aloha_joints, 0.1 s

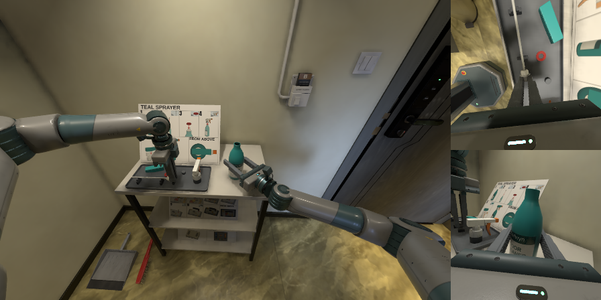R joints 52 39 -75 117 155 33 83, 677 -3 886, 77 64 0, 64 -77 -1, 67. L joints 100 46 -103 106 -85 82 -31, 592 252 842, 0 0 -100, 100 0 0, 11. Torso joints 578. Base. Head 3 35. Camera 143 5 1320, 81 4 -58, 5 -100 0
[1.748, 0.796, -1.796, 1.849, -1.478, 1.440, -0.542, 0.09, 0.899, 0.679, -1.304, 2.047, 2.703, 0.582, 1.455, 0.52, 0.578, 0.000, 0.000, 0.000, 0.049, 0.618]

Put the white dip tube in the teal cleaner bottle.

[1.804, 0.794, -1.788, 1.842, -1.426, 1.478, -0.552, 0.00, 0.898, 0.678, -1.304, 2.046, 2.702, 0.581, 1.455, 0.44, 0.579, 0.000, 0.000, 0.000, 0.048, 0.618]
